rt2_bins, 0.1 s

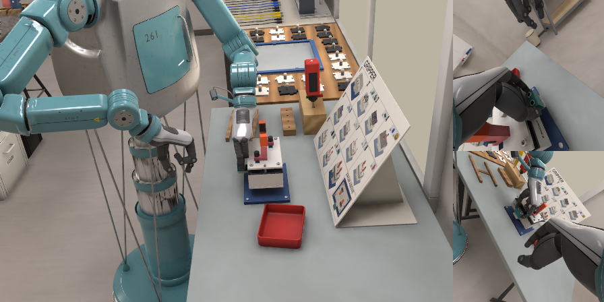R 330 -252 953, 0 0 -100, 58 82 0, 12, tips 15 28 124, 15 66 125, 6 44 74. L 381 -58 885, -2 -1 -100, -50 86 0, 23, tips 15 -20 124, 15 -73 125, 6 -44 66. Base. Camera 1004 -1034 1599, -49 71 -51, 85 52 -9

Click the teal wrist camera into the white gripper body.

0 128 128 128 128 128 128 222 128 128 128 128 128 128 128 128 128 128 128 127 128 128 128 234 128 122 127 128 134 127 128 128 128 128 128 128
